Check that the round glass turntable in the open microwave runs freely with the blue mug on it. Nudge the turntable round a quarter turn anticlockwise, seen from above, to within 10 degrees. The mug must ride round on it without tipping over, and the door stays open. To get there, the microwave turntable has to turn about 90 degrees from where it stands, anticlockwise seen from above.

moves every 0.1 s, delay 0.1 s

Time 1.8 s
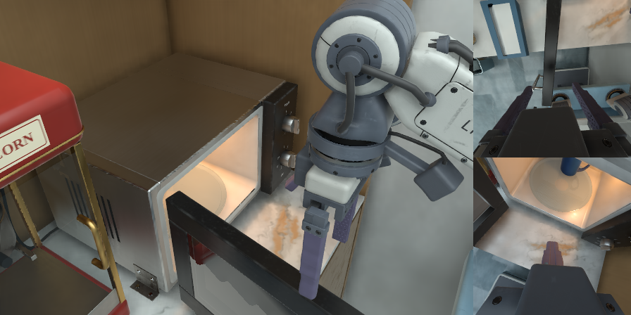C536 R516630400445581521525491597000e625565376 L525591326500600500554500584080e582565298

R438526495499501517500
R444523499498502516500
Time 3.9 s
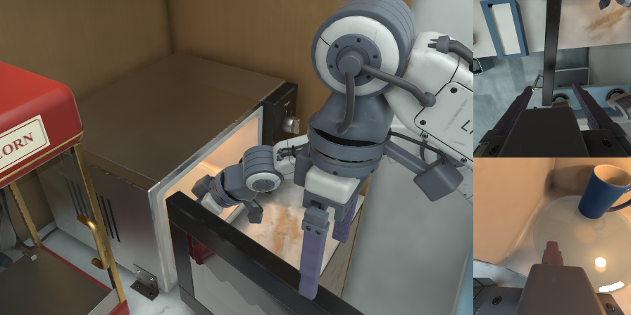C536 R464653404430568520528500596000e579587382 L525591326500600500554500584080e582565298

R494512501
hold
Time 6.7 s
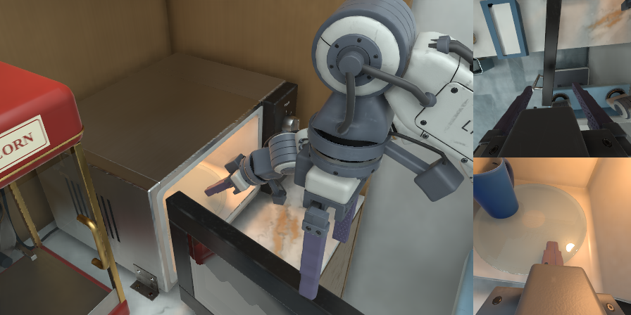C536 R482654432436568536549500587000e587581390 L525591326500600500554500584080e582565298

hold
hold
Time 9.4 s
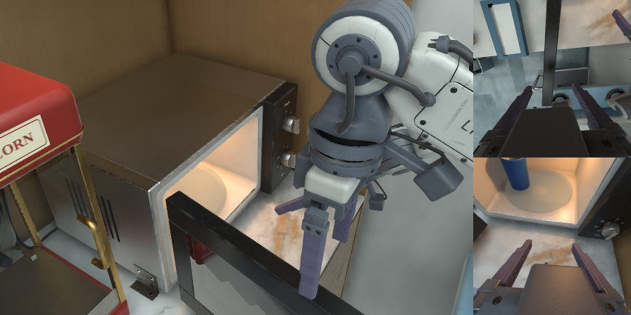C536 R525641410437570534548500588080e630565376 L525591326500600500554500584080e582565298

hold
hold
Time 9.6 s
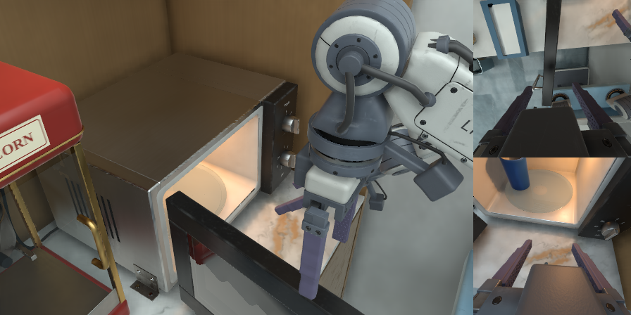C536 R525641410437570534548500588080e630565376 L525591326500600500554500584080e582565298

done
